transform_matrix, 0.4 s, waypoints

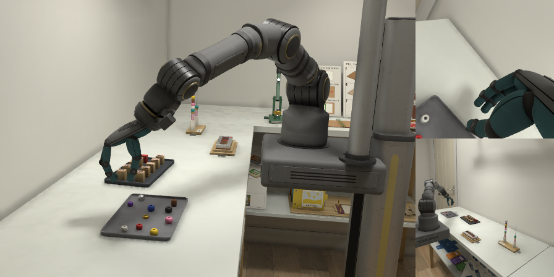R 444 472 903, 0 -1 -100, 100 8 0, 19, tips 13 23 105, 20 54 106, 6 55 105. Base. Camera 182 1262 1174, 12 -97 -23, -99 -13 3
matrix: -0.077 0.997 0.002 0.444 0.997 0.077 -0.011 0.472 -0.011 0.001 -1.000 0.903; gripper: 0.019; thumb: 0.013 0.023 0.105; index: 0.020 0.054 0.106; middle: 0.006 0.055 0.105
base: 0.000 0.000 0.000

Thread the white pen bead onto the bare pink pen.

matrix: -0.100 0.995 0.003 0.431 0.995 0.100 -0.002 0.510 -0.003 0.003 -1.000 0.855
